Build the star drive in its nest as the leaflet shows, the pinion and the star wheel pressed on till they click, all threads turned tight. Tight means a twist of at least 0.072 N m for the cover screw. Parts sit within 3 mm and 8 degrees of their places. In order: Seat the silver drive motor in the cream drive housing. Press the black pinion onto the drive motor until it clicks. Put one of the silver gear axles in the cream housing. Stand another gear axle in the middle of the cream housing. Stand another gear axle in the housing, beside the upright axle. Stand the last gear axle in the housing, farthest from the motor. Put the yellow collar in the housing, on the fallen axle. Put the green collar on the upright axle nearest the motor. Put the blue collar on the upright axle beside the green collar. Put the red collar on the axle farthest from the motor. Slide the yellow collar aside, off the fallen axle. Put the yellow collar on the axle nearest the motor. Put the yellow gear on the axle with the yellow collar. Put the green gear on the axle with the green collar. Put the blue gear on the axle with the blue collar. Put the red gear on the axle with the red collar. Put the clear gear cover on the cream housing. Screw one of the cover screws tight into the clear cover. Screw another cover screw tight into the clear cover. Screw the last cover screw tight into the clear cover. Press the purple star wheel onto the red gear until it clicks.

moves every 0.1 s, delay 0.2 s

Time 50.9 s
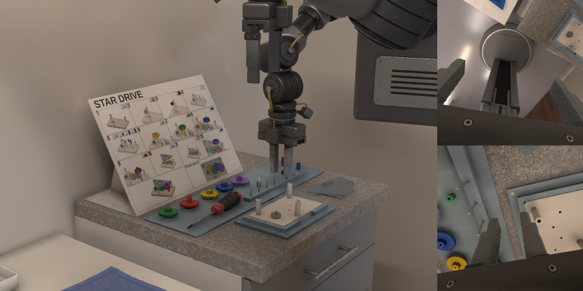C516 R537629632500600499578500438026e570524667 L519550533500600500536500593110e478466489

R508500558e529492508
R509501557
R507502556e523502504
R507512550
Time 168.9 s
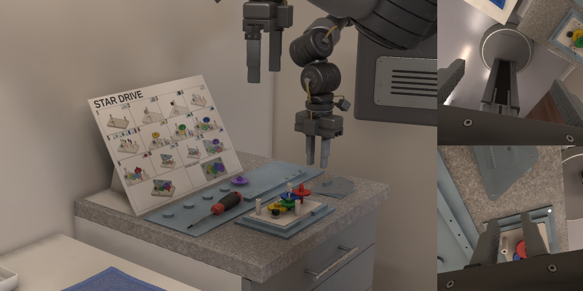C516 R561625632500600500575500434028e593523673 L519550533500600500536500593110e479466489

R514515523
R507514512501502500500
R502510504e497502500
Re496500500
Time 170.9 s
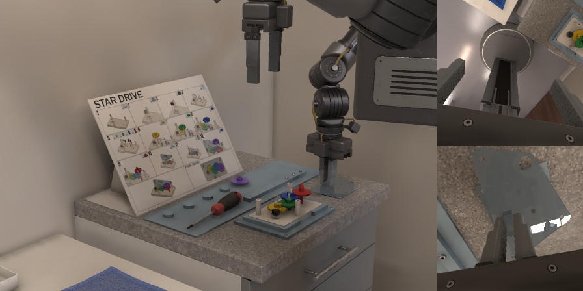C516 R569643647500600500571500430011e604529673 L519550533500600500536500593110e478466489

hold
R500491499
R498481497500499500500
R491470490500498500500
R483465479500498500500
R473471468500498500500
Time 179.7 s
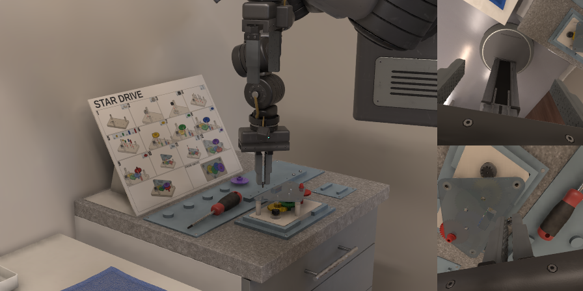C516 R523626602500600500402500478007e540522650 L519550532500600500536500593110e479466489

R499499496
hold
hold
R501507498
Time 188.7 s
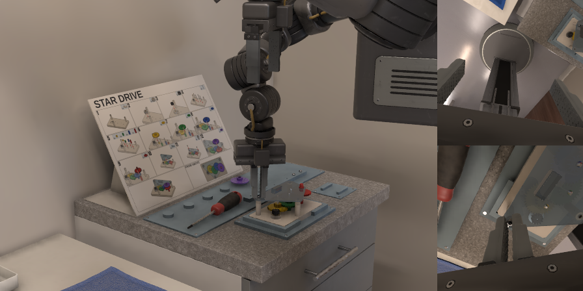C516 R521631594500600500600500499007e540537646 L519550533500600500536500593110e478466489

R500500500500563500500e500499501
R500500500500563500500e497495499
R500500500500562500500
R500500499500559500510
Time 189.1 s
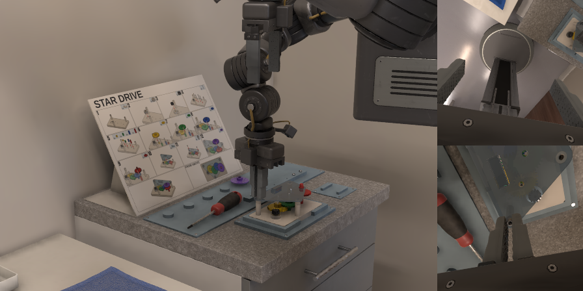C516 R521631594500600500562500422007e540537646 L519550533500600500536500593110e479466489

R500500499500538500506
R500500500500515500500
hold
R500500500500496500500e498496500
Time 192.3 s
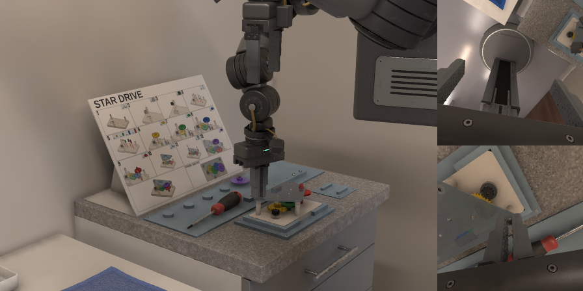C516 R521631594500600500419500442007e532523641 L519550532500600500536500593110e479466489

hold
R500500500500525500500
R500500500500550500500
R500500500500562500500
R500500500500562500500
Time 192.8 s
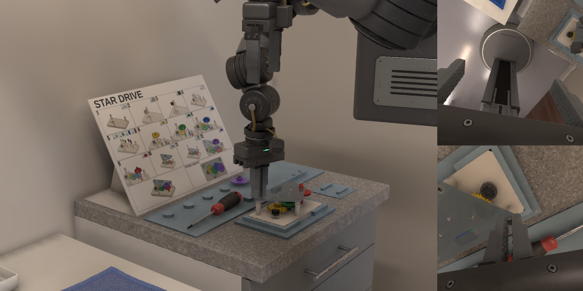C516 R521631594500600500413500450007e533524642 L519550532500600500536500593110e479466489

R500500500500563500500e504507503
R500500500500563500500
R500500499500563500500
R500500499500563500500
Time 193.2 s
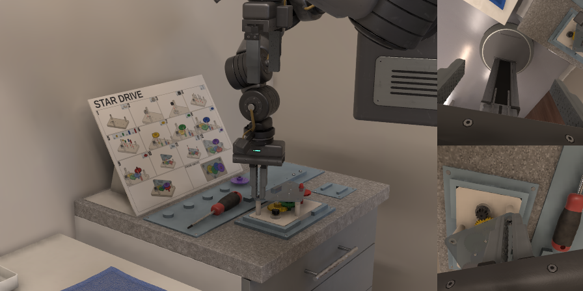C516 R521631594500600500407500536007e535528643 L519550533500600500536500593110e479466489

R500500500500562500500e504507502
R500500500500563500500
R500500500500563500500
R500500500500563500500
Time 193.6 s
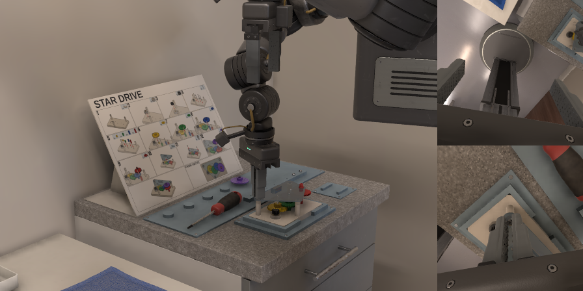C516 R521631594500600500469500595007e537531644 L519550533500600500536500593110e479466488

R500500500500563500500e503506500
R500500500501563500500
R500500500501563500500
R500500500500563500500
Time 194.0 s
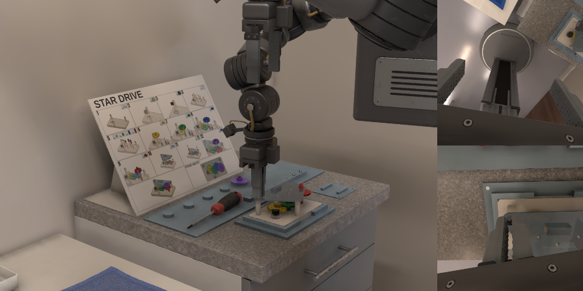C516 R521631594500600500555500584007e539534646 L519550533500600500536500593110e479466488

R500500500500563500500e504506502
R500500499500562500500e501502500
R500500499500563500500e497495499
R500500499500562500500
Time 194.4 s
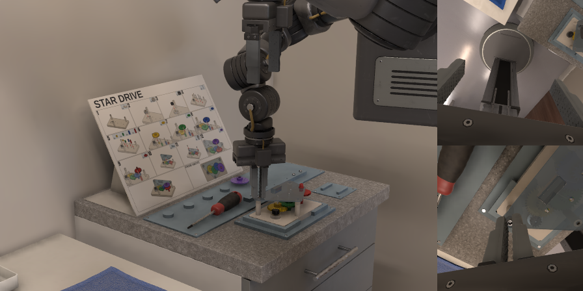C516 R521631594500600500600500510007e541537646 L519550532500600500536500593110e479466489

R500500500500563500500
R500500500500563500500e502503501
R500500500500563500500e497495499
R500500500500558500510
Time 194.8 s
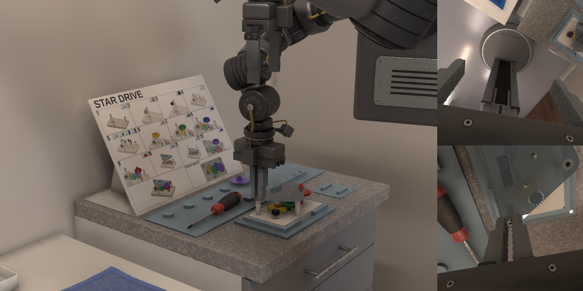C516 R521631594500600500570500429007e541537646 L519550532500600500536500593110e479466489

R500500500500539500506
hold
hold
R501500500500496500500
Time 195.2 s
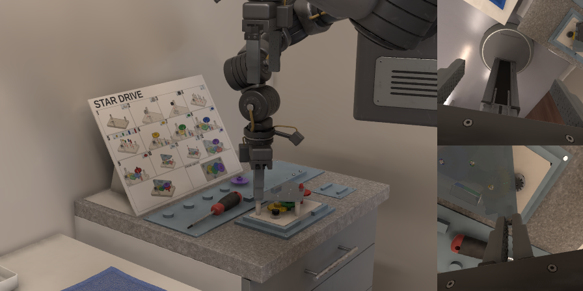C516 R521631594500600500502500400009e541537646 L519550532500600500536500593110e479466489

R501500499500475500500e497495499
R500500499500452500500
R499499499500440500500
R500500500500438500500e495491498
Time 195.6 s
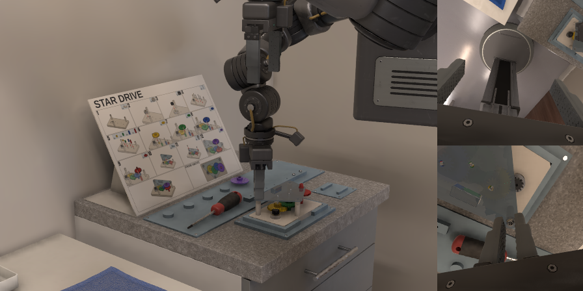C516 R521631594500600500512500401013e540537646 L519550533500600500536500593110e479466489

R500500500500437500500
R500500501500437500500
R501500500500437500500
R500499500500438500500e495491498
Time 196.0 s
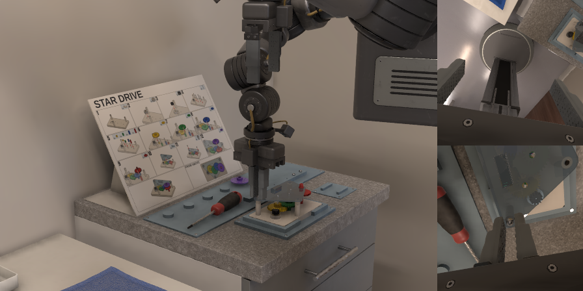C516 R521631594500600500583500445013e538533645 L519550533500600500536500593110e479466489

R500499500500437500500
R500500500500437500500
R500500499500438500500e495492497
R500500500500438500500
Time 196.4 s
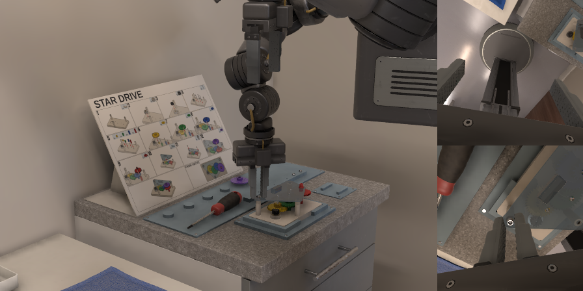C516 R521631594500600500595500531013e536530644 L519550533500600500536500593110e479466489

R500500500500437500500e494490496
R501500500500437500500
R500499499500437500500
R500499500500438500500
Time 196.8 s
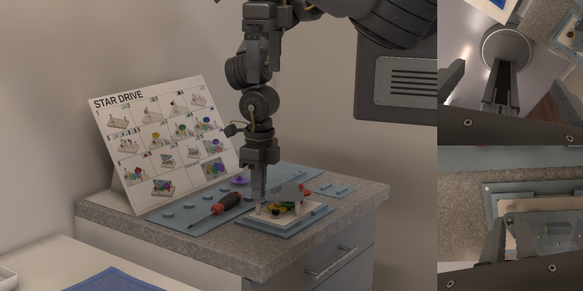C516 R521631594500600500536500593013e534527643 L519550533500600500536500593110e479466489

R500500500500438500500e501500502
R500500500500437500500
R501500500500437500500e501501501
R500499500500437500500e502502502
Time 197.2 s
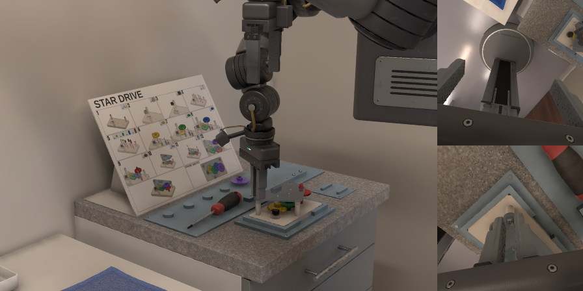C516 R521631594500600500451500587013e533525642 L519550532500600500536500593110e479466489

R500500500500437499500
R500500500500438500500
R499500500500437500500e501501501
R500500500500441500487
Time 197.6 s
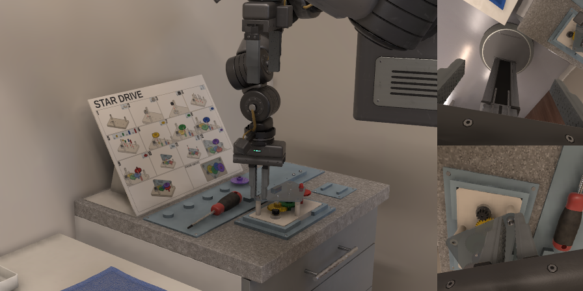C516 R521631594500600500401500516013e533525642 L519550533500600500536500593110e479466488

R501500500500461499500
R500500500
R500500500500498500500
hold
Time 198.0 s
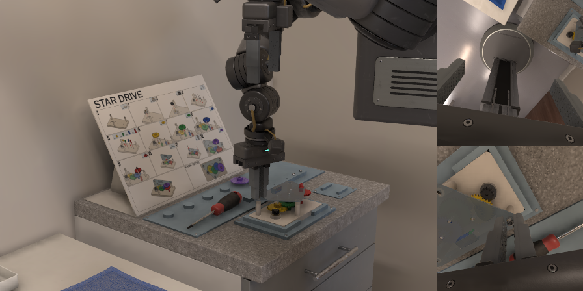C516 R521631594500600500418500443008e533525642 L519550533500600500536500593110e479466489

hold
R500500500500525500500
R500500500500549500500
R500500500500562500500
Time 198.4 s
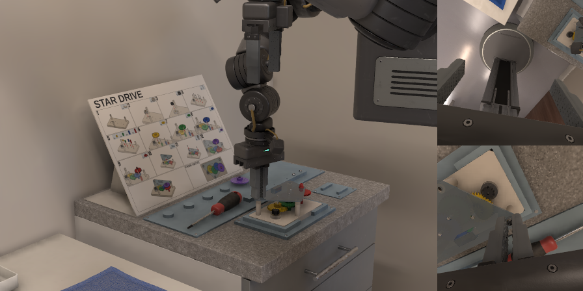C516 R521631594500600500419500441007e533525642 L519550532500600500536500593110e479466489

R500500500500563500500
R500500500500563500500e504506503
R500500500500562500500
R500500500500563500500
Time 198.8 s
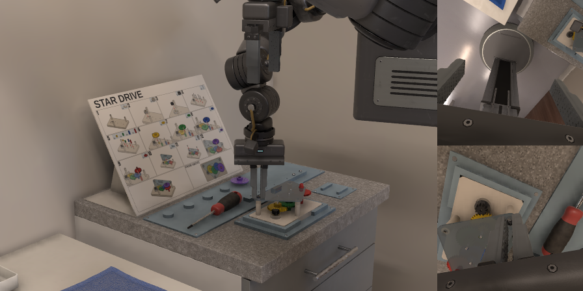C516 R521631594500600500401500515007e535529644 L519550533500600500536500593110e479466489

R500500500500563500500
R500500499500562500500
R500500499500562500500e503506501
R500500500500563500500
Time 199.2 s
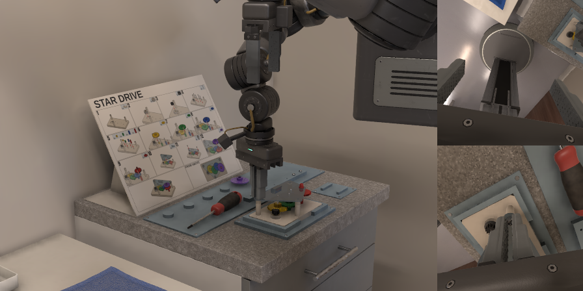C516 R521631594500600500449500586007e537532645 L519550532500600500536500593110e479466488

R500500500500563500500
R501500500500563500500
R500500500500563500500e503505501
R500500499500563500500
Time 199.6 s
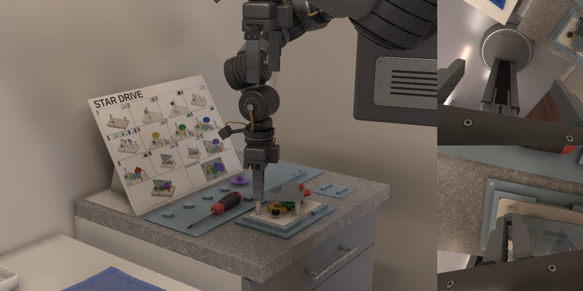C516 R521631594500600500535500594007e539535646 L519550532500600500536500593110e479466489

R500500499500562500500e501504499
R500500499500562500500e498498499
R500500500500563500500
R500500500500563500500
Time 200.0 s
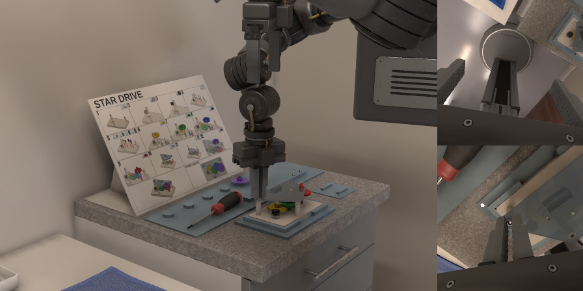C516 R521631594500600500595500532007e541537646 L519550533500600500536500593110e479466489

R500500499500563500500e501503499
R500500499500562500500e496494498
R500500500500563500500
R500500500500563500500
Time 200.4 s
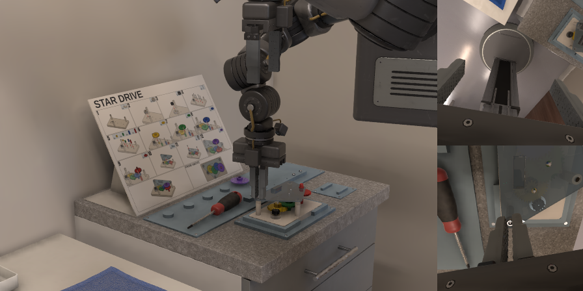C516 R521631594500600500585500447007e541538646 L519550533500600500536500593110e479466488

R500500500500559500510e503506500
R500500500500538500506
R500500500500515500500
R500500500500503500500
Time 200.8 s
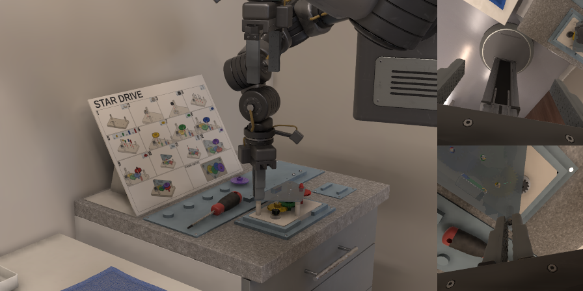C516 R521631594500600500513500401007e541538646 L519550532500600500536500593110e479466489

R500500499500496500500
R500500499500475500500
R500500500500452500500
R500500500500440500500e496492499
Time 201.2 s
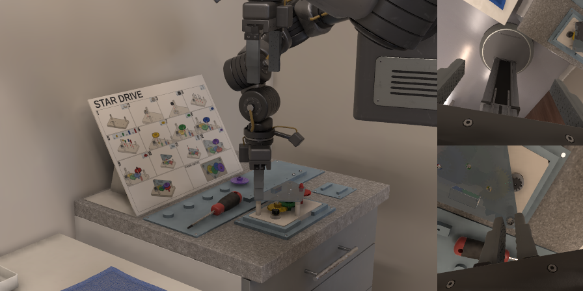C516 R521631594500600500501500400013e541538646 L519550533500600500536500593110e479466489

R500500500500437500500
R500499500500437500500
R500500500500437500500e495491499
R500500500500438500500
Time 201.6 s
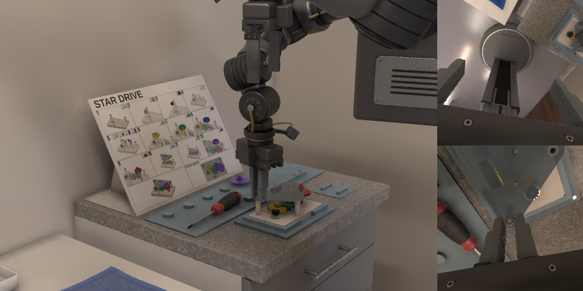C516 R521631594500600500569500428013e540536645 L519550533500600500536500593110e478466489

R500500500500437500500
R501499500500437500500
R500499500500437500500e495490498
R500500500500437500500
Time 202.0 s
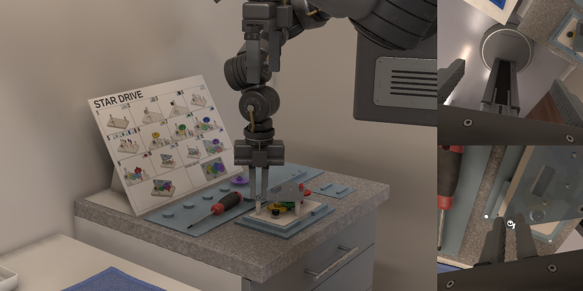C516 R521631594500600500600500509013e538533645 L519550532500600500536500593110e479466489

R500500500500437500500
R500500500500438500500
R500499500500437500500e494490496
R500500499500438500500
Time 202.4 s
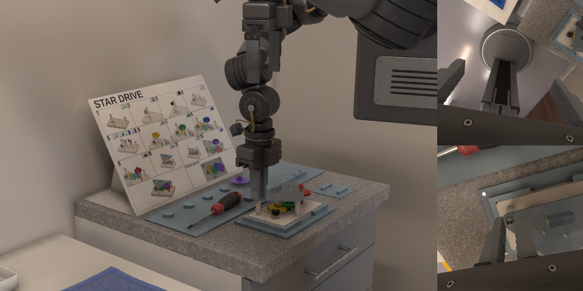C516 R521631594500600500556500583013e536530644 L519550533500600500536500593110e478466489

R501500500500438500500
R501500500500438500500e495490497
R500499500500437500500e500499500
R500499500500437500500
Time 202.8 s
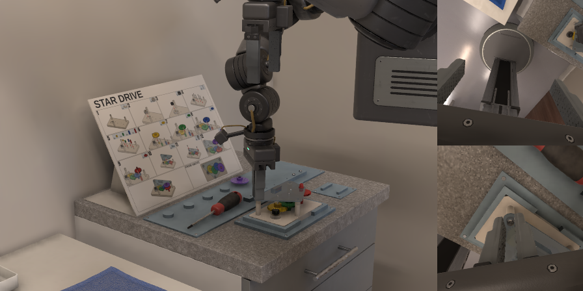C516 R521631594500600500471500596013e534526642 L519550532500600500536500593110e479466489

R501501500500437499500
R500500500500437500500e498497498
R499500500500437500500e501501501
R500500500500437500500
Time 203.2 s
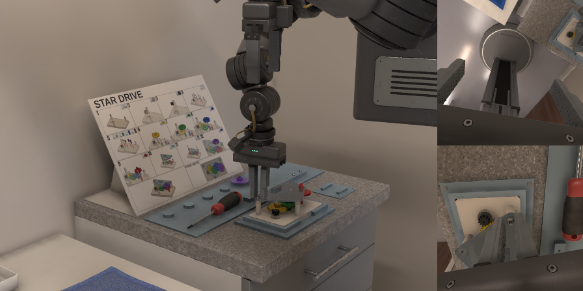C516 R521631594500600500407500537013e533525642 L519550533500600500536500593110e479466489

R500500500500442500487
R500499500500462500500
R500500500500484500500
hold
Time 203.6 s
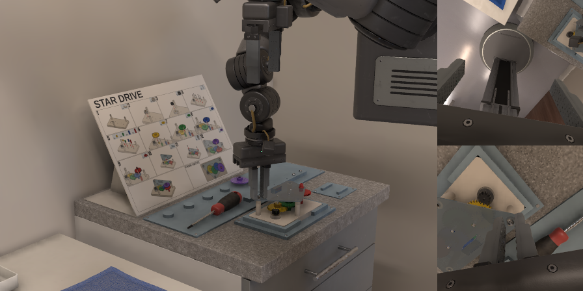C516 R521631594500600500412500453013e533525642 L519550533500600500536500593110e479466489

hold
hold
hold
R500500500500525500500
R500500500500550500500
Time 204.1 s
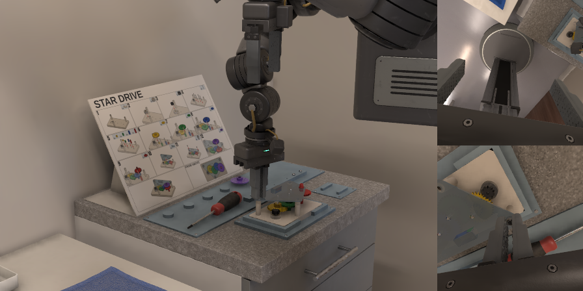C516 R521631594500600500419500441007e533524642 L519550532500600500536500593110e478466489

R500500500500562500500
R500500500500562500500e505507505
R500500499500562500500
R500500499500562500500
